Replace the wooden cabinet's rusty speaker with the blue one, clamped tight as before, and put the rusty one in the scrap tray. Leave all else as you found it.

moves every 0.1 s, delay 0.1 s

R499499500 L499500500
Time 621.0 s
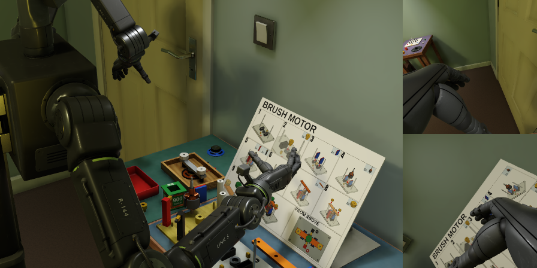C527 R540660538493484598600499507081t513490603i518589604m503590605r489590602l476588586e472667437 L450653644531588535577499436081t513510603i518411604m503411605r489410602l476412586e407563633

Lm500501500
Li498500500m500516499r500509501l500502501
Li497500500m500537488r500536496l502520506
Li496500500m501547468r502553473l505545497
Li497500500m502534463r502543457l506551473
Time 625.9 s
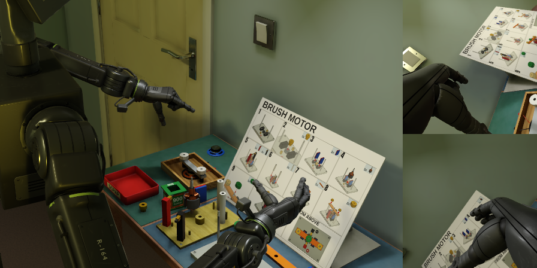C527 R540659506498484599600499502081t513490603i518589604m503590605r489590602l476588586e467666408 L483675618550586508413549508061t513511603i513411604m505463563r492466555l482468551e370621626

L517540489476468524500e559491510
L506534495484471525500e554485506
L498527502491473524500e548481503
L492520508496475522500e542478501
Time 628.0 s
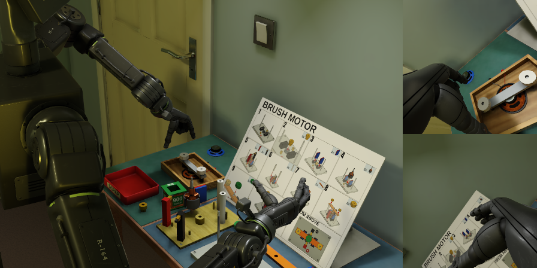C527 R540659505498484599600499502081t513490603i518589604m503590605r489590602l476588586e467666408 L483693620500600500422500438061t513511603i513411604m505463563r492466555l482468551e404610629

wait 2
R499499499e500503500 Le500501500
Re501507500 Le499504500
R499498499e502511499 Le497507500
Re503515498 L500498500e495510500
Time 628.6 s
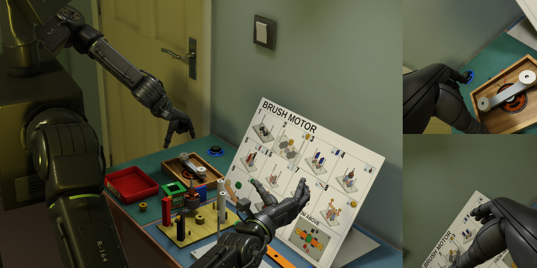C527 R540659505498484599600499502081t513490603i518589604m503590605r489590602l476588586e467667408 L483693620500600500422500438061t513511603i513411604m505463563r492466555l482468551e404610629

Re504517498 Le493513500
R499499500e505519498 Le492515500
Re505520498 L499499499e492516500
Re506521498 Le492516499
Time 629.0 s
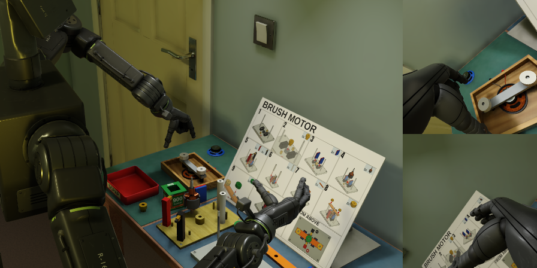C527 R540659505498484599600500502081t513490603i518589604m503590605r489590602l476588586e468672407 L483693620500600500422500437061t513511603i513411604m505463563r492466555l482468551e402614629

Re506521498 Le492516499
Re506519498 Le493516499
R499500499e506517499 L499500499e495514499
Re505513499 Le496511499
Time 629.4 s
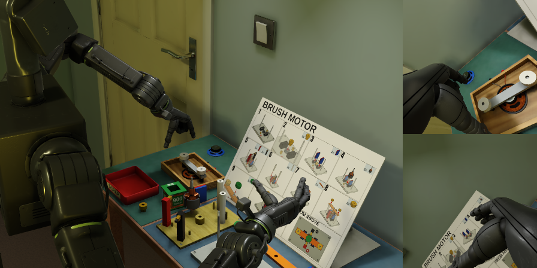C527 R540659505498484599600499502081t513490603i518589604m503590605r489590602l476588586e470679406 L483693620500600500422500437061t513511603i513411604m505463563r492466555l482468551e399619629

hold
L499500500
hold
hold
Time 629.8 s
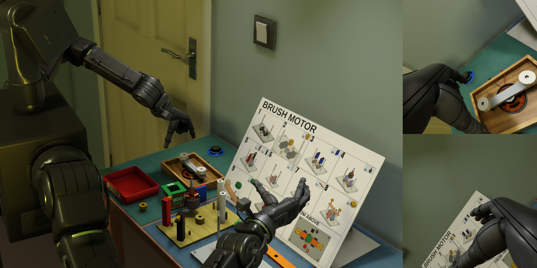C527 R540659505498484599600499502081t513490603i518589604m503590605r489590602l476588586e471682406 L483693620500600500422500438061t513511603i513411604m505463563r492466555l482468551e397622629

hold
L500503501500507500500t500497501i500502501e496509501
L501505502500515500500t500492501i500508501
L501507504500521500500t500489501i500511501e487516502
L501507504500523500500t500488500i500512500e487516502
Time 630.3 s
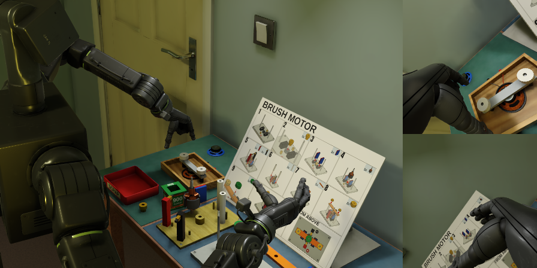C527 R540659505498484599600499502081t513490603i518589604m503590605r489590602l476588586e471682406 L483694621500600500417500445052t513505605i513417606m505463563r492466555l482468551e396623629

L501507504500524500500t500489500e487517502
L501506503500524500500t500495500i500508499e491512501
L501506503500524499500t500494500e491512501
L501505503500524499500t500494500i500505500l500499499e495509500
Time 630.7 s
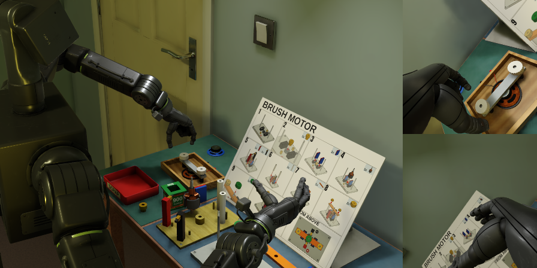C527 R540659505498484599600499502081t513490603i518589604m503590605r489590602l476588586e471682406 L484697622499600500406499466036t513494605i513428605m505463563r492466555l482468551e392628630

L501505502500524499500t500499500i500501500e498506500
L501505502500524500500t500498500i500504500e502503500
L501505502500525500500t499500500i500499500
L500505502500525500500
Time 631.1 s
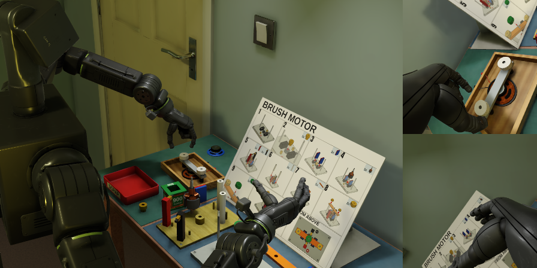C527 R540659505498484599600499502081t513490603i518589604m503590605r489590602l476588586e471683406 L484699623499600500400499495029t513490605i513433605m505463563r492466555l482467550e391630630

L500505502500525499500
L500505502500524499500
L500505501500524499500t501500500
L501505501500524500500
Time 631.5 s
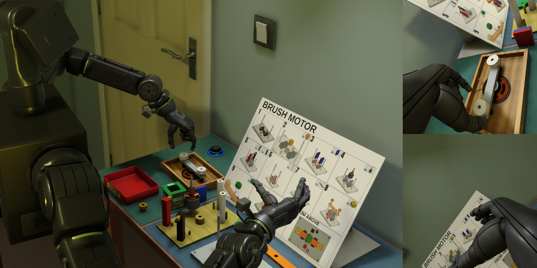C527 R540659505498484599600499502081t513490603i518589604m503590605r489590602l476588586e471683406 L485701624499600500402499522030t512490605i513431605m505463563r492466555l482467550e392632630

L501505501500525500500
L500506501500525500500
L500506501500525499500
L500506500500524499500
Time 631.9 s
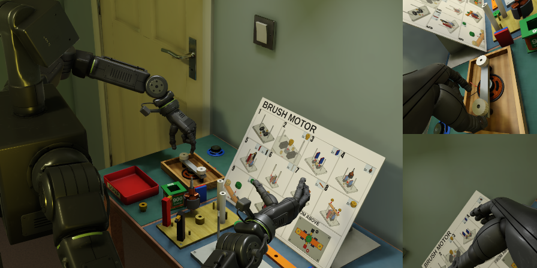C527 R540659505498484599600499502081t513490603i518589604m503590605r489590602l476588586e471683406 L485703624499600500412499547030t513490605i513431605m505463563r492466555l482467550e396634630

L500506500500524499500e519506499
L500506500500524500500
L500507500500525500500
L500507500500525500500
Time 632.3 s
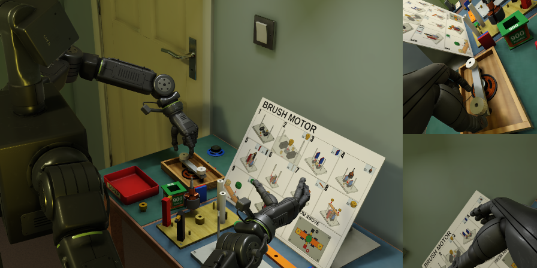C527 R540659505498484599600499502081t513490603i518589604m503590605r489590602l476588586e471682406 L485704625500600500425500567030t513490605i513431605m505463563r492466555l482467550e401637630

L500508500500524500500
L500508500500522500500
L499506500500516500500
hold
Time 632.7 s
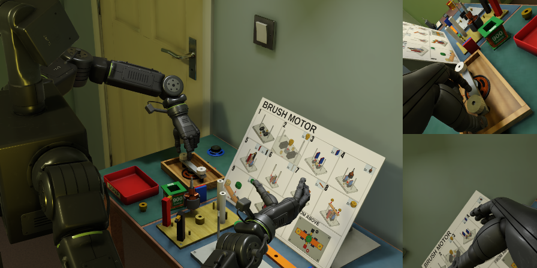C527 R540659505498484599600499502081t513490603i518589604m503590605r489590602l476588586e471682406 L486707625500600500448500585030t513490605i513431605m505463563r492466555l482467550e408639629

hold
hold
hold
L500499500t500497500i500503500
L501499501t500492500i500509500
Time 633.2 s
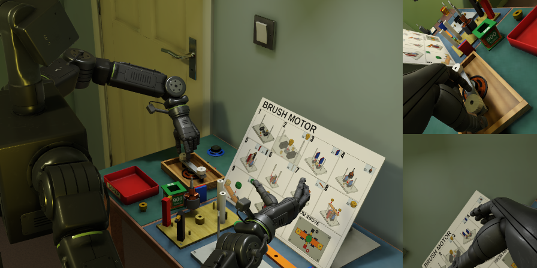C527 R540659505498484599600499502081t513490603i518589604m503590605r489590602l476588586e471682406 L485708625500600500453500588030t513490605i513431605m505463563r492466555l482467550e410640628

Lt500488500i500512500
Lt500489500i500512500
Lt500498500i500502500
Lt501491498i501509498m500500498r500500499l500500499
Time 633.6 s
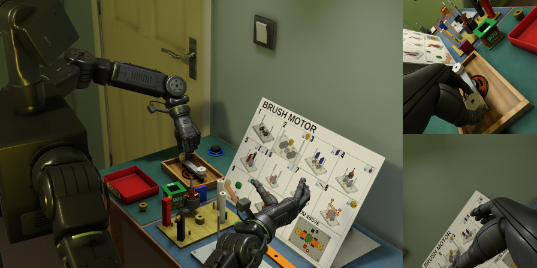C527 R540659505498484599600499502081t513490603i518589604m503590605r489590602l476588586e471682406 L486708625499600500453500588014t513479605i513442605m505463563r492466555l482467550e410640628

Lt502481493i503519493m500500497r500500497l500500498
Lt502474490i503525490l501500498
L499501499500498500500t502476491m500500497r500500498l501499498
L499502499500495500500t503475490i504526489r500500498l501499498
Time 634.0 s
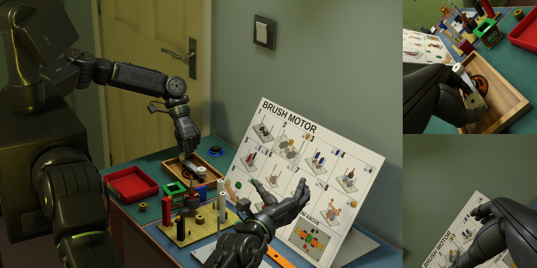C527 R540659505498484599600499502081t513490603i518589604m503590605r489590602l476588586e471682406 L486708625499600500453500588010t513477604i512444605m505463560r492466553l482467548e410641628

L499502499500488500500m500500497r500500498
L499502500501480500500r500500498l500500498e486495503
L499501500501470500500m500500497r500500498l500500498
L499501500500463499500
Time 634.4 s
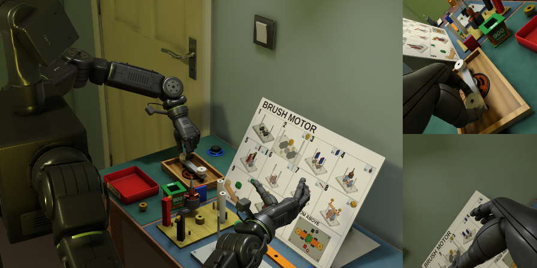C527 R540659505498484599600499502081t513490603i518589604m503590605r489590602l476588586e471682406 L486708625499600500441499580010t513476604i513444605m505463556r492466551l482466545e408640629

L499502500500457499500t503476491m500500498r500499498l500500498
L499502500500457499500e477487503
L499501499500468499500m500499498r500499498l500499499
hold
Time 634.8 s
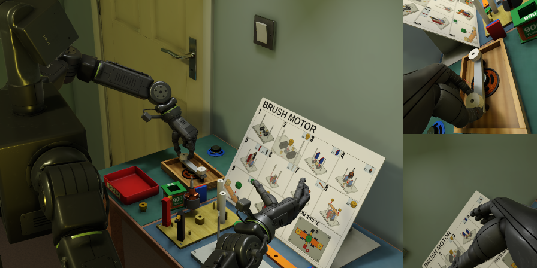C527 R540659505498484599600499502081t513490603i518589604m503590605r489590602l476588586e471682406 L486708625499600501412499547010t513476604i513444605m505463554r492465548l482466543e400637630

hold
L499502499499497500500
hold
hold
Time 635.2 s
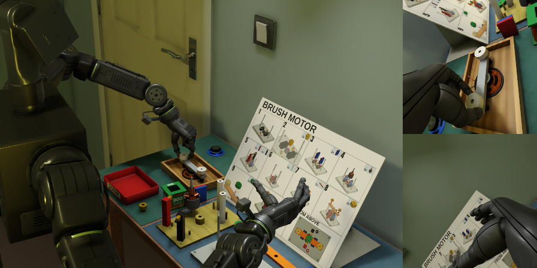C527 R540659505498484599600499502081t513490603i518589604m503590605r489590602l476588586e471682406 L486708625500600500407500537011t513477604i513444605m505462553r492465547l482465543e398635630

hold
L499500500500492500500
L499499500501483501500
L499500499501470501500e492496501
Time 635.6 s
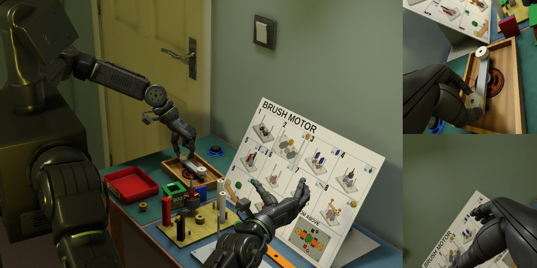C527 R540659505498484599600499502081t513490603i518589604m503590605r489590602l476588586e471682406 L486708625500600500406500533011t513476604i513444605m505462553r492465547l482465543e397635630

Re501500500 L498501499500460501500e490504500
L498501499500451500500
L499501499500444499500
L500501500501439498500
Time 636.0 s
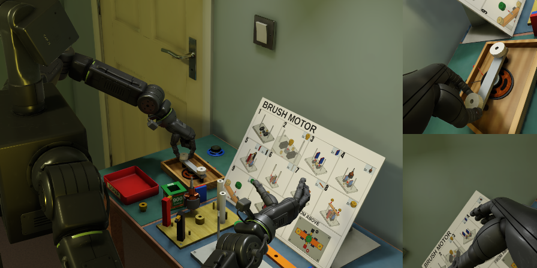C527 R540659505498484599600499502081t513490603i518589604m503590605r489590602l476588586e471682406 L485708625497600500400497491011t512476604i513444605m505462553r492465547l482465543e395635630

L500501500502436498500
L500502500502434498500e535510497
L500502500502433498500e545506495
L500502499501433499500e555494492
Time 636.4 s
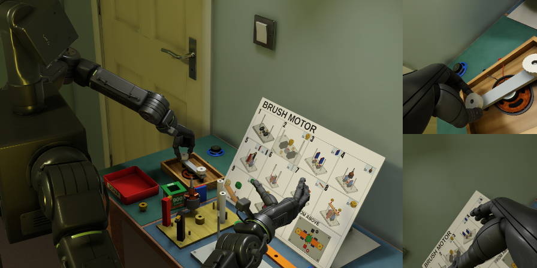C527 R540659505498484599600499502081t513490603i518589604m503590605r489590602l476588586e471682406 L485708625499600499429498429011t513476604i513444605m505462553r492465547l482465543e399638630

Re501501501 L500503498501433500500e569473484
L499502499501433501500e577454475
L498501500502433501500e580449465
L498500501503444501500e564460466
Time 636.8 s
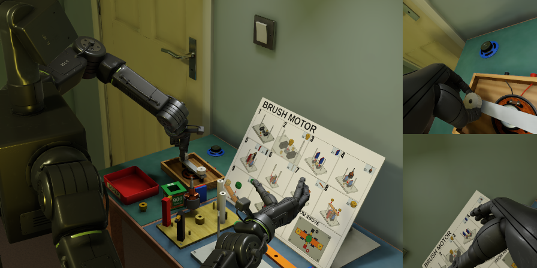C527 R540659505498484599600499502081t513490603i518589604m503590605r489590602l476588586e471682406 L486709625501600498495498400010t511476603i513444605m505462553r492465547l482465543e418632626

L498500501502463501500
hold
hold
hold
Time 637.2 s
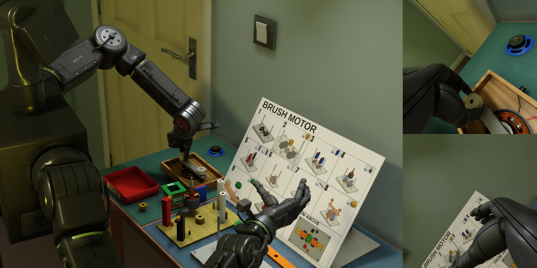C527 R540660505498484599600499502081t513490603i518589604m503590605r489590602l476588586e471682406 L486708625501600500535500406011t512476604i513444605m505462553r492465547l482465543e433622618

hold
L499500500t503481494i503520493r500499499
L499499500t501493498i501507498r500499500
L499499500500503501500t500501500i500499500r500501500
L499499500500508500500t500501500i500499500r500501500
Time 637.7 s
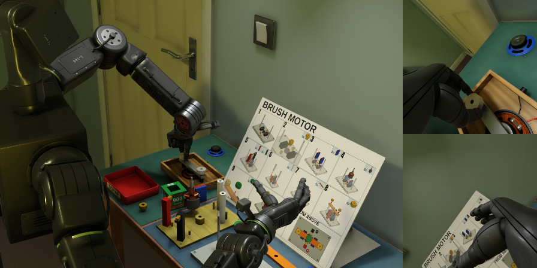C527 R540659505498484599600499502081t513490603i518589604m503590605r489590602l476588586e471682406 L486708625500600500535500407011t512477604i513444605m505462553r492464547l482465543e434621618

L499500500500522500500t500501500i500499500e490492504
L498500500500537500500t500501500i500498500
L498500500500553500500t500506500i500495500m500500501r500500501l500501501e463499518
L498500499499563500500t500506500i500496500m500501505r500501503l500500502e443514527
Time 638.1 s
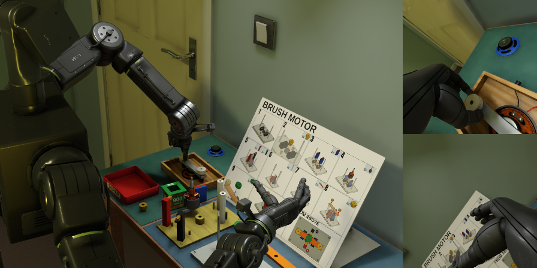C527 R540659505498484599600499502081t513490603i518589604m503590605r489590602l476588586e471682406 L486708625500600500510500401016t512480604i513441605m505462553r492465547l482465543e431620619

L499500498499568500500m500502506l500501503e429530530
L499499499500570500500t500501500m500501506r500501505e423538526
L498499501501571499500i500499500m500500505l501502503e427537518
L498498502501570498500r500500503l501501503e440528510
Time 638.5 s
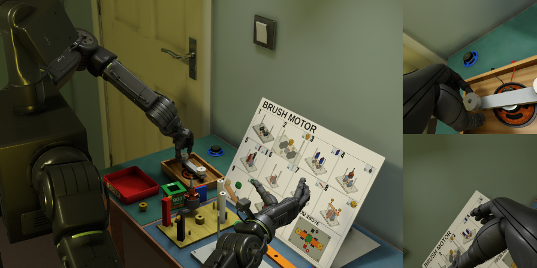C527 R540659505498484599600499502081t513490603i518589604m503590605r489590602l476588586e471682406 L486709624498600499440498420021t512485604i513438605m505464559r492466552l482466546e412626628

L498498502500566498500r500500502l501501502
L498498502500562498500l500500502
L499498502500557498500r500500502e491498500
L501497503500553497500e496508501
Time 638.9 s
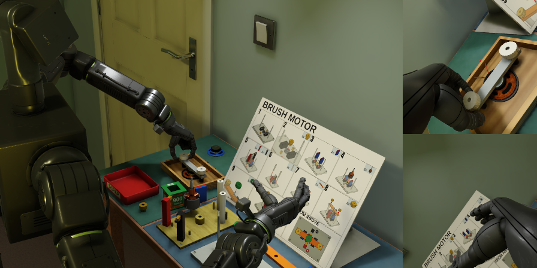C527 R540659505498484599600499502081t513490603i518589604m503590605r489590602l476588586e471682406 L485709624497600500404497473022t512484604i513437605m505464562r492467554l482467549e397632630

L502497503499552498500
L501497501499556498500
L501497499499563498500
L501497497498568498500
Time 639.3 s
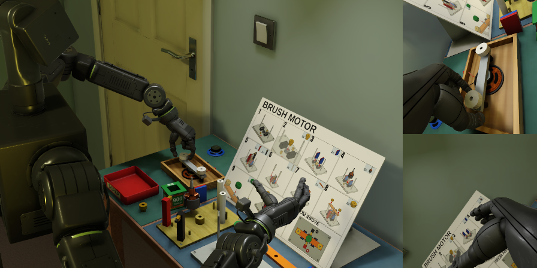C527 R540659505498484599600499502081t513490603i518589604m503590605r489590602l476588586e471682406 L485709626497600501405497531022t512484604i513437605m505464562r492466556l482467550e397635630

L501497497497564498500
L501498497497545498500
L500498498498525498500
hold
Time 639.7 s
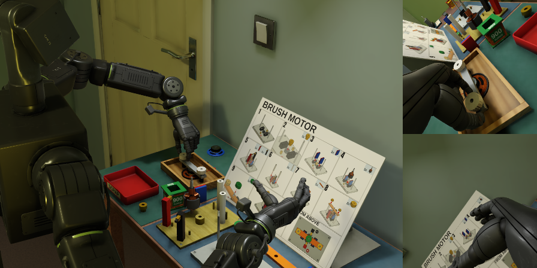C527 R540660505498484599600499502081t513490603i518589604m503590605r489590602l476588586e471682406 L486708625500600500448500586022t512484604i513437605m505464562r492466556l482467550e407641629

hold
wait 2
L500500499
hold
Lt501497500i500503500
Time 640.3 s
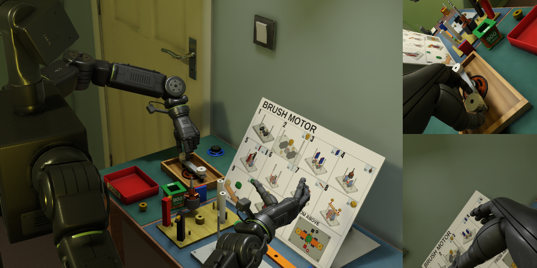C527 R540659505498484599600499502081t513490603i518589604m503590605r489590602l476588586e471682406 L485708625500600499453501588022t512484604i513437605m505464562r492466556l482467550e409642628

Lt501496500i500508500
L500499500501499500500t500496500i500504500
Lt500496500i500503500
L500499500501498500500i500499500
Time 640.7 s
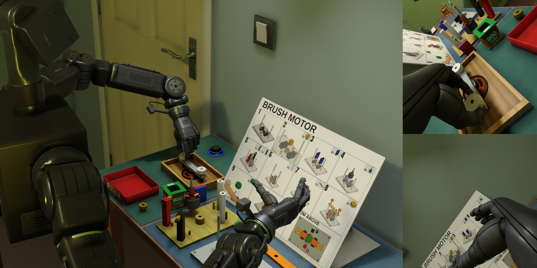C527 R540659505498484599600499502081t513490603i518589604m503590605r489590602l476588586e471682406 L486708625500600500452500588015t513481604i513442605m505464562r492466556l482467550e409642628

L499500499500495500500t500497500
L499500499500488500500t500497499i500504499r500500499
L499500499500472500500t500490498i501512498m500500498r500500498l500500499
L499501499500457500500t501483495i502518495m500500497r500500497l501500498e471490505
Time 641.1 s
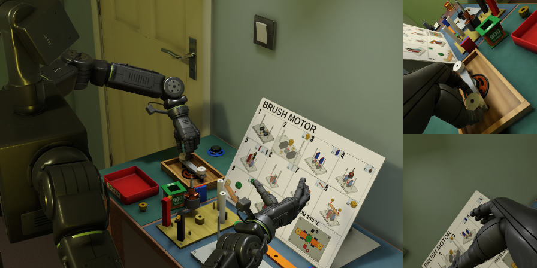C527 R540659505498484599600499502081t513490603i518589604m503590605r489590602l476588586e471682406 L486708625500600500445500584013t512479604i513442605m505464562r492466555l482467550e408642629

L499501500501444500500t502482495
L499501500500438500500t503481494i502517494m500500497r500500498l501500498
L499501499500439499500r500500498l500500498
Re500500500 L499501498499443498500t503483495m500500497r500500498l500500498e483493501
